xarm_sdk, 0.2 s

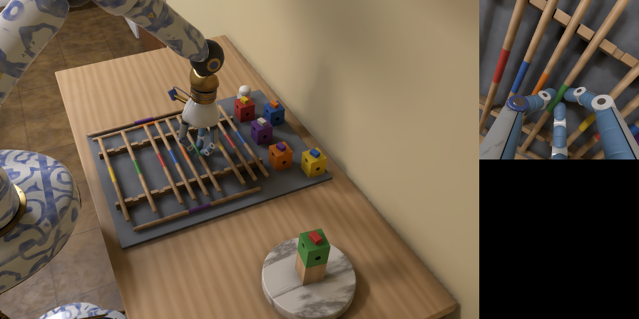R 523 127 33, -14 0 -99, 99 0 -14, 13, tips 0 -13 148, 13 9 147, -12 8 147. Base. Camera 272 -706 807, 29 67 -68, 92 -40 0
arm.set_servo_cartesian([522.6, 127.0, 33.4, -171.8, -0.2, 90.0])
arm.set_gripper_position(78)
arm.move_thumb(0.0, -13.3, 147.9)
arm.move_index(13.1, 8.5, 146.6)
arm.move_middle(-12.1, 8.5, 146.6)
base.move(0.0, 0.0, 0.0)

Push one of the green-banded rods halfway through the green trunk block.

arm.set_servo_cartesian([522.7, 127.0, 33.1, -171.8, -0.2, 90.0])
arm.set_gripper_position(0)
arm.move_thumb(0.0, -4.7, 144.1)
arm.move_index(10.7, 4.4, 145.0)
arm.move_middle(-12.1, 3.6, 145.9)
base.move(0.1, -0.2, 0.0)
